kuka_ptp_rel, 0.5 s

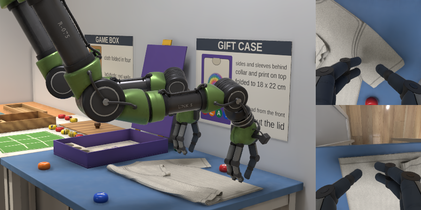R joints 1 20 75 14 -60 157, 650 -213 51, -4 -1 -100, -95 -31 4, 22, tips 0 -20 146, 12 19 147, -12 19 147. L joints -16 20 75 -26 -67 -135, 629 103 53, -4 -1 -100, 91 41 -4, 27, tips 0 22 145, 12 -21 146, -12 -21 147. Torso joints 681. Base. Camera -57 -1355 454, 37 92 -16, 93 -37 0

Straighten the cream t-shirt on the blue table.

R: PTP_REL {A1 -0.81, A2 4.85, A3 -7.45, A4 -0.16, A5 2.75, A6 0.20}
R: GRIP(22.5)
L: PTP_REL {A1 1.86, A2 6.24, A3 -10.05, A4 -0.54, A5 3.85, A6 0.42}
